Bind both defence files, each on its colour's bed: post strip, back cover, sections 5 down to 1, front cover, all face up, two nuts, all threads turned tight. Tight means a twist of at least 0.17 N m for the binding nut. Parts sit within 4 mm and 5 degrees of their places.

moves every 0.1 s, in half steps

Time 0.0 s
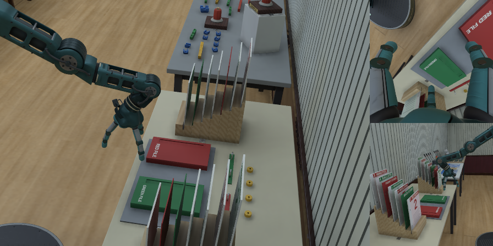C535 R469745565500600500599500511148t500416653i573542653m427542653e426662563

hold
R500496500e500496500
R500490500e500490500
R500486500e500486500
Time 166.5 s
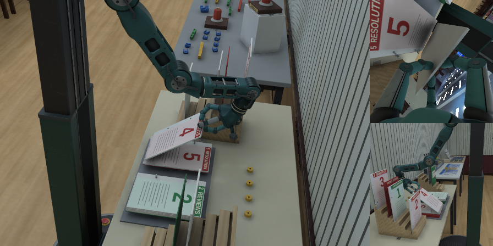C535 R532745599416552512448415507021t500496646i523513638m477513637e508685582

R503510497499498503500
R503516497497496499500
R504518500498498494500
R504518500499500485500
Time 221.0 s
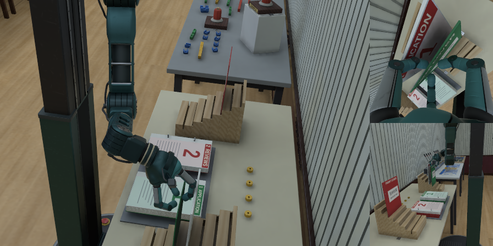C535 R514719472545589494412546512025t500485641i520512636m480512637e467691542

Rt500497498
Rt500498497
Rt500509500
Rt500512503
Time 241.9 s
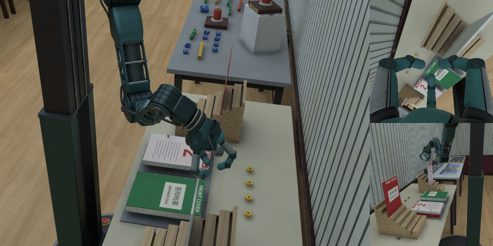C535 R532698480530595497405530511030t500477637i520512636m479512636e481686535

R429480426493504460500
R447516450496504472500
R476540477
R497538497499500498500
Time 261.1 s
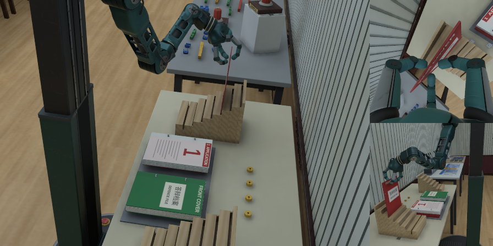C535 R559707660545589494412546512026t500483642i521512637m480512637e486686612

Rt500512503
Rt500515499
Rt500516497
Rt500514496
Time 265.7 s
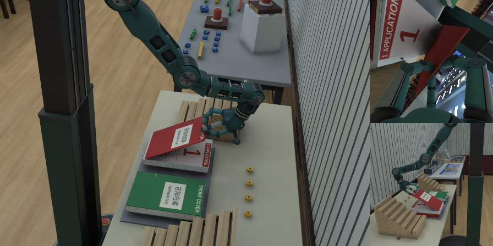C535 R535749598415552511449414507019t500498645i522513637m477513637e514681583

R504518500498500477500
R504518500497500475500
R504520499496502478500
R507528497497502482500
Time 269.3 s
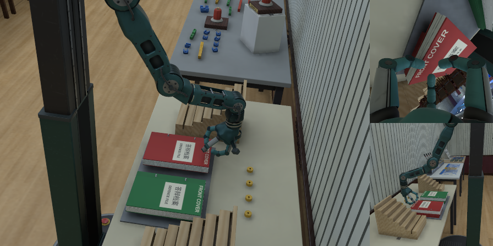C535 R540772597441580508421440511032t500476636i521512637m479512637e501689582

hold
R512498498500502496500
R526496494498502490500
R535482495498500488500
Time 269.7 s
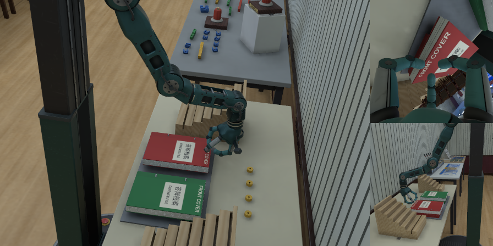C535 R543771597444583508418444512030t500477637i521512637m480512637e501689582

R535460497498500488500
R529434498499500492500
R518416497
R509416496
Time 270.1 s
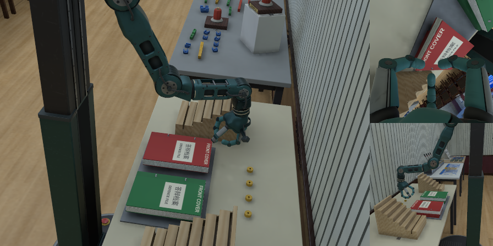C535 R549757596449585508415448512030t500477637i521512637m480512637e500690582

R504430499
R500458500
hold
hold
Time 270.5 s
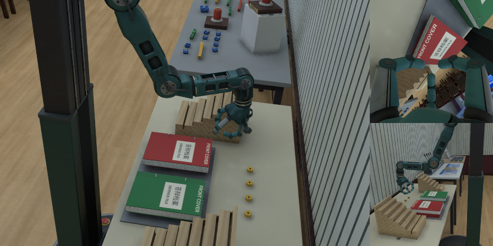C535 R549749596448585508416448512030t500477637i521512637m480512637e499690582

hold
hold
Rt500495504i504502504m496502504
Rt500480514i518510514m482511514
Rt500460517i537522517m462522517
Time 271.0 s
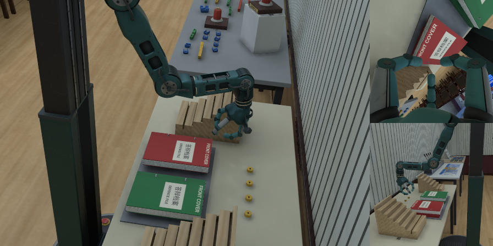C535 R549749596448585508416447512052t500465646i530517646m471517646e499690582

Rt500451512i546527511m453527511
Rt500460503i534519503m466520503
Rt500475498i521512498m480512498
Rt500489498
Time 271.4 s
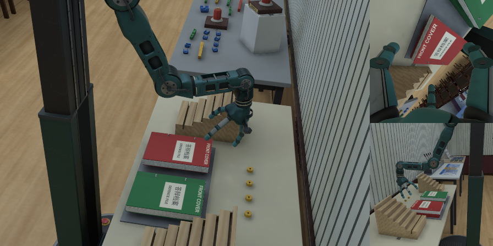C535 R549749596448585508416447512147t500418653i571541653m429541653e499690582

hold
hold
R500498500
R500492500e502492499
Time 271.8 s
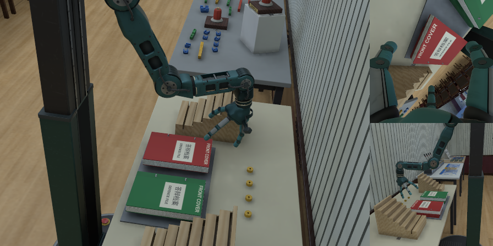C535 R549749596448585508416447512148t500415652i574542652m427542653e499690582

R500482500e502482499
R500480500e502478499
R500488500
hold
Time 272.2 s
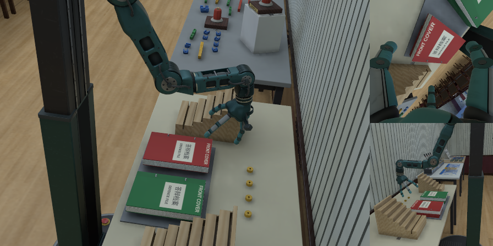C535 R549746596448585508416447512148t500415652i574542652m427542653e500686582

hold
R512512498500498489500t500506500i495497500m504498500
R525528497498496477500t500512500i490494500m509495500
R536544493495492464500t500512500i490494500m510494500
R544552492496492455500t500510500i490494500m509495500
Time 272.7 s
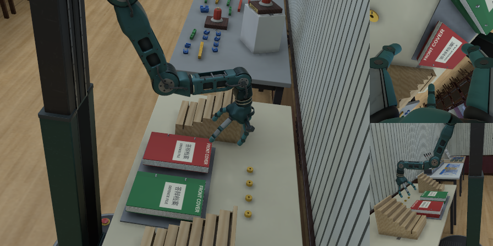C535 R554752595461592505409461510132t500426653i565537653m435537653e496688581

R546554491496492450500t500506500i490494500m509495500
R544550492497490452500t500505500i490494500m509495500
R536542493497492458500t500505500i490494500m509495500
R526530494497494469500t500506500i490494500m509495500
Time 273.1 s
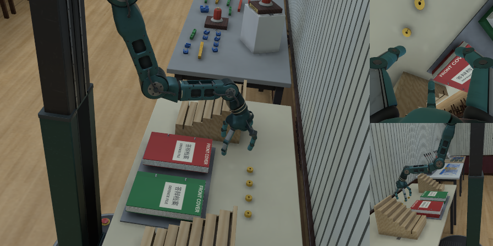C535 R564762593492600501400492505111t500433653i553531653m445532653e488691580

R512516498498496484500t500507500i490494500m509495500
Rt500508500i490494500m510495500
Rt500508500i490494500m510494500
Rt500509500i490494500m510494500
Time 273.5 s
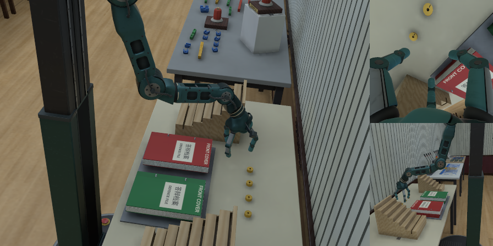C535 R566764593499600500400499503088t500442653i542524653m456525653e486692580

Rt500508500i490494500m510494500
Rt500508500i489494500m511494500 B502500500
Rt500511500i489494500m511494500 B512500500
Rt500512500i490494500m511493500 B528500500
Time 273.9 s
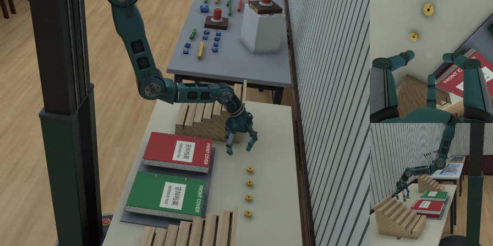C535 R567764593500600500400500503062t500453653i530517653m468518653e487692580

Rt500512500i495497500m505497500 B540500498
Rt500512500i496498500m505497500 B541500497
Rt500512500 B530500497
Rt500506498i490494496m511494496
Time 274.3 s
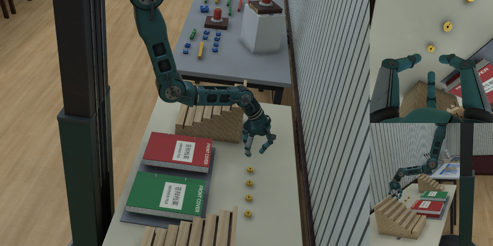C535 R585765591499600500400499503042t500468653i524514653m475514653e503692577

Rt500502500i499500500m502499500
Rt500503499i497498499m504498499
Rt500512496i490494495m511494495
Rt500501501i503502501m497501501
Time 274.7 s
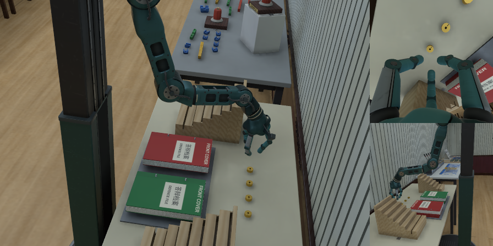C535 R581763590500600500400500503029t500474651i518511651m481511651e503692577

Rt500499501
R510506498
hold
hold
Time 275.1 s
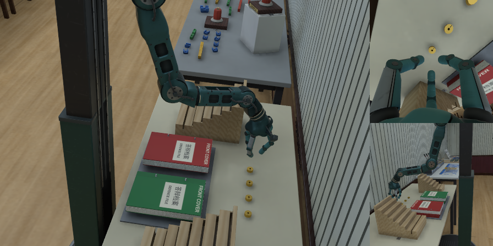C535 R584764590499600500400499503036t500473652i523513652m477513653e503692577

hold
R500502500
R504522499
R502544499
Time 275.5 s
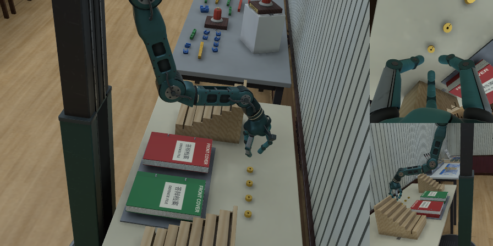C535 R583765591500600500400500503037t500473652i523513652m477513653e503692577

R497564499
R497572499
R497568499
R500558500
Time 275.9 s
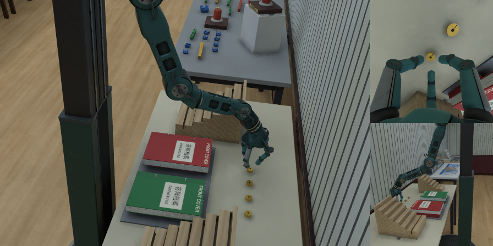C535 R583779590499600500400499503037t500473652i523513652m477513653e509690579

R502542499
R500528500
R498516501
R498508501
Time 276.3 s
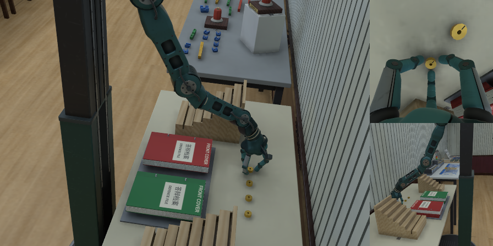C535 R583786590499600500400499503037t500473652i523513653m477513653e515687580

hold
hold
hold
R504500499t500505500i495497500m506497500
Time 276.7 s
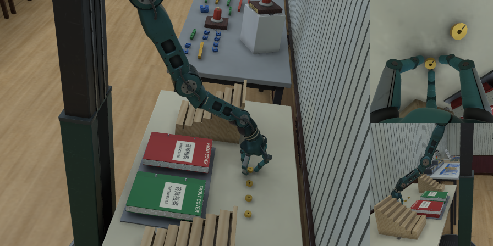C535 R583787590499600500400499503037t500473652i523513653m477513653e515687580

R506500498t500511500i490494500m510494500
Rt500502500i497498499m504498499
Rt500506498i492495496m509495496
Rt500509496i487493493m513493493
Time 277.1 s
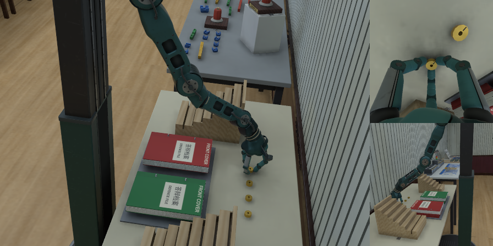C535 R583787590499600500400499503023t500479652i517510652m484509652e516687580

Rt500512495i486492493m514492493
Rt500510496
hold
R500498500
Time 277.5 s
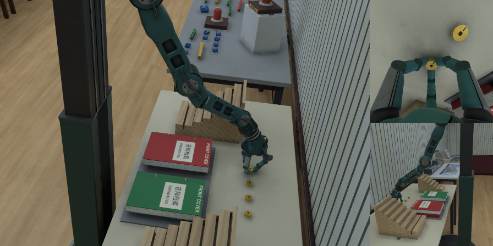C535 R583787590499600500400499503019t500482651i516509651m486508651e516687580

R502488499
R502472499
R503452501
R497438503
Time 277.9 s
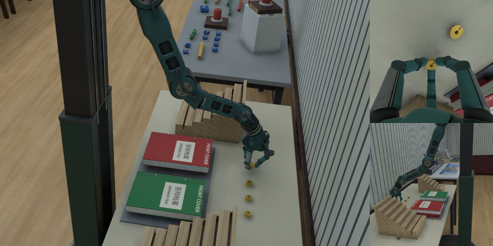C535 R584779590500600500400500503019t500482651i516509651m486508651e511689579

R479426519500492500500
R456424536500484500500
R433432560500474500500
R417444574500468500500
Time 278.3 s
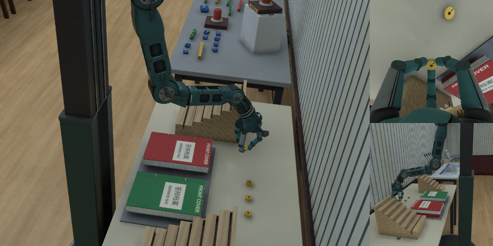C535 R574765599500600500401500490019t500482651i516509651m486508651e497693577

R413456576500466500500
R418466572501468502500
R434474557501472502500
R452482542501480502500
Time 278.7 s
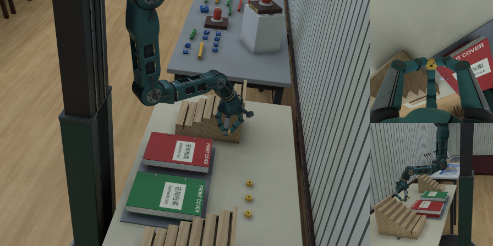C535 R558758612500600499405500469019t500482651i516509651m486508651e485694575

R474492523501488502500
R491498510
hold
hold
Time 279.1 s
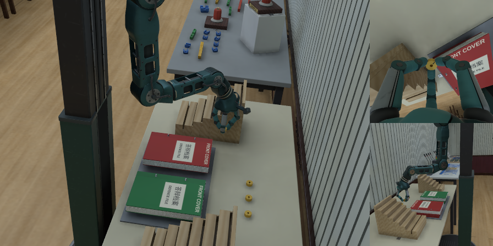C535 R556757614499600500406499465019t500482651i516509651m486508651e483695574

hold
hold
B497500500
Ri486493494m512494494 B488500500
Rm512494494 B474500500
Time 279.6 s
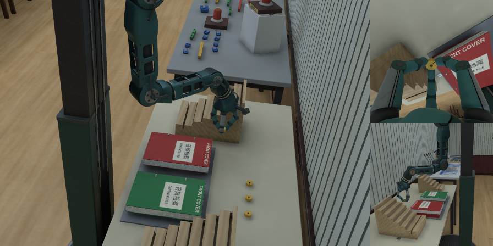C535 R554757615499600500406499466019t500482651i516509651m486508651e482695574

Rm513494494 B460500501
Rm513494494 B448500501
Rm513494494 B441500501
R494498500m513494494 B436500501
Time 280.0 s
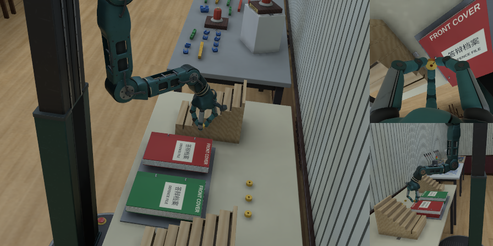C535 R531757618499600500406499466019t500482651i516509652m486508651e462695577

Rm513495494 B436500501
Rm513495494 B439500500
Rm513495494 B446500500
Ri486493493m513495494 B455500500
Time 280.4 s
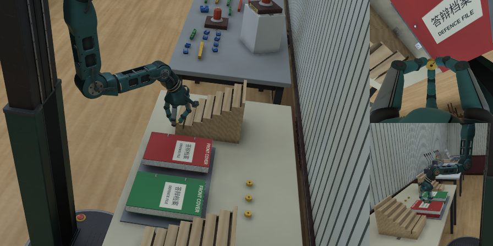C535 R506757622500600500406500465019t500482651i515509652m486508652e437695581

Rm513495493 B466500500
Rm513495493 B480500500
Rm513495493
Rm513495494
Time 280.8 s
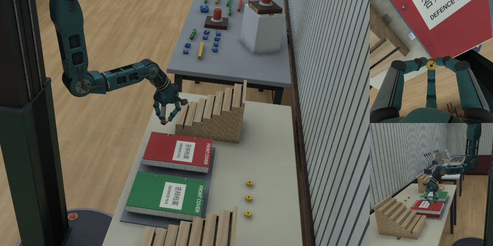C535 R498757623500600500406500465019t500482651i516509652m486508651e427695583

Rm513495494
Rm513495494
Rm513495494
Rm513495494
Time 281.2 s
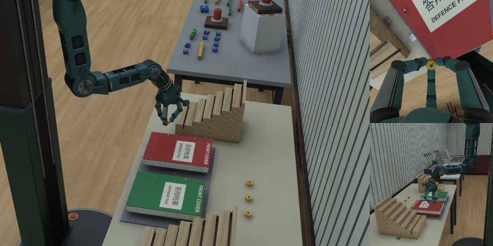C535 R500757623499600500406499465019t500482651i515509652m486508652e427695583

Ri486492492m513495493
Rm513495493
Rm513495493
Rm513495494
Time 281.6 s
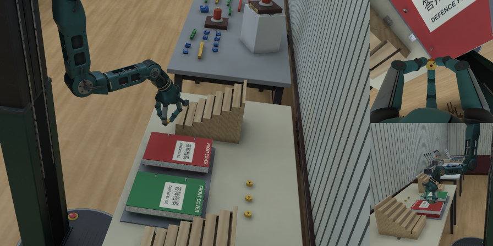C535 R500757623499600500406499465019t500482651i515509652m486508651e427695583

Ri486493493m513495494
R498506501m513495494
R500516500m513495494
R504524499m513495494
